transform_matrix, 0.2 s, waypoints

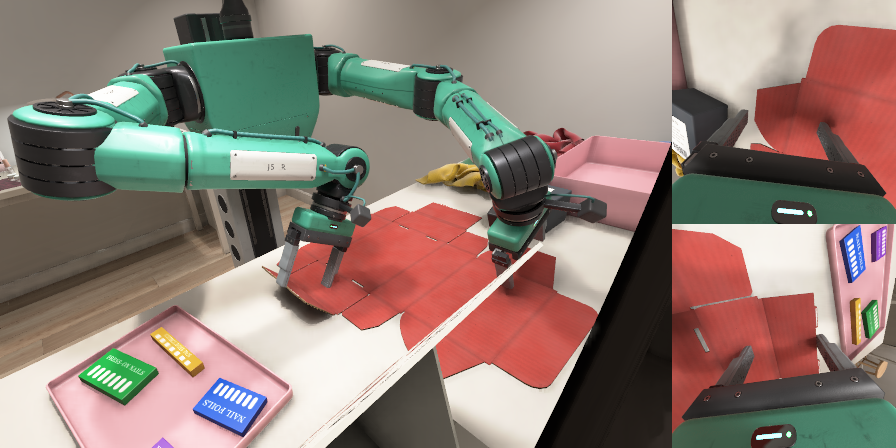R 513 -202 821, 0 -51 -86, -1 -86 51, 93. L 755 94 824, 0 42 -91, -1 -91 -42, 103. Base. Camera 940 -462 1184, -69 55 -46, 66 75 -9
right matrix: 1.000 -0.013 -0.002 0.513 -0.012 -0.859 -0.513 -0.202 0.005 0.512 -0.859 0.821; gripper: 0.093
left matrix: 1.000 -0.014 0.005 0.755 -0.014 -0.906 0.422 0.094 -0.002 -0.422 -0.906 0.824; gripper: 0.103
base: 0.000 0.000 0.000

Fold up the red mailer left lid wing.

right matrix: 1.000 -0.012 -0.005 0.513 -0.013 -0.863 -0.506 -0.201 0.002 0.506 -0.863 0.809; gripper: 0.088
left matrix: 1.000 -0.016 -0.002 0.757 -0.015 -0.981 0.193 0.110 -0.005 -0.193 -0.981 0.820; gripper: 0.105
